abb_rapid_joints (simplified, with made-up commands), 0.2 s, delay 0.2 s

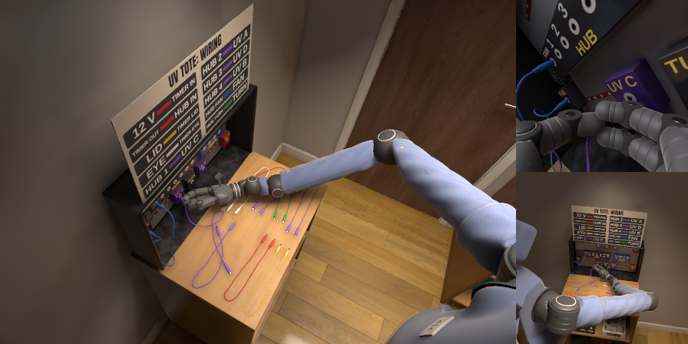R joints 67 35 -108 81 27 22 -157, 916 49 84, 38 92 -1, 72 -30 -62, 0, tips 0 -9 160, 15 3 159, -15 5 160. Torso joints 783. Base. Camera 311 341 1132, 41 -45 -79, -68 -73 7
MoveAbsJ [66.9,34.6,-107.6,80.7,27.4,21.7,-157.1], v10, fine, tool0;
g_MoveTo 0.0;
Set_thumb [0.0,-8.5,159.5];
Set_index [15.2,2.6,159.2];
Set_middle [-15.2,5.3,159.6];
Set_torso [782.5];
Set_base [0.0,0.0,0.0];

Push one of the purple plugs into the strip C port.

MoveAbsJ [67.4,35.0,-107.7,82.1,27.0,20.9,-157.3], v50, fine, tool0;
Set_thumb [0.0,-4.1,156.5];
Set_index [15.2,1.0,158.6];
Set_middle [-15.2,3.4,158.6];
